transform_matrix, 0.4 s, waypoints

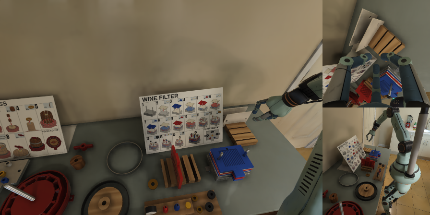R 471 -341 1028, 34 22 -91, -93 -7 -37, 26, tips 0 -21 147, 18 10 146, -18 10 146. Base. Head -9 44. Camera 51 198 1561, 71 -11 -69, -15 -99 0
matrix: 0.144 -0.928 0.344 0.471 -0.973 -0.070 0.218 -0.341 -0.178 -0.367 -0.913 1.028; gripper: 0.026; thumb: 0.000 -0.021 0.147; index: 0.018 0.010 0.146; middle: -0.018 0.010 0.146
base: 0.000 0.000 0.000
head: -0.155 0.763

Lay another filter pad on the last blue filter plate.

matrix: 0.002 -1.000 -0.008 0.555 -1.000 -0.002 -0.002 -0.321 0.002 0.008 -1.000 1.016; gripper: 0.025; middle: -0.018 0.010 0.147
